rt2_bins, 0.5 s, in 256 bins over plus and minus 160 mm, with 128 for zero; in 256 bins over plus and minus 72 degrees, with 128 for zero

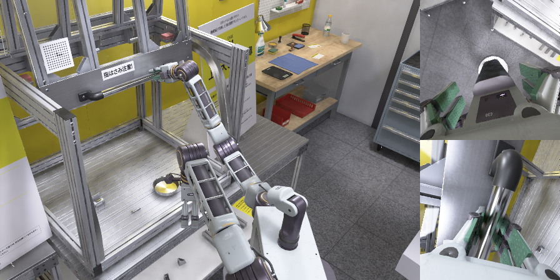R 524 -834 729, 64 -65 -40, -29 28 -91, 29. L 349 -43 625, 0 0 -100, 0 -100 0, 112. Camera 353 877 1555, -5 -82 -57, -100 2 5

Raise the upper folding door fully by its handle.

0 133 123 128 128 128 128 254 128 128 128 128 128 128 0
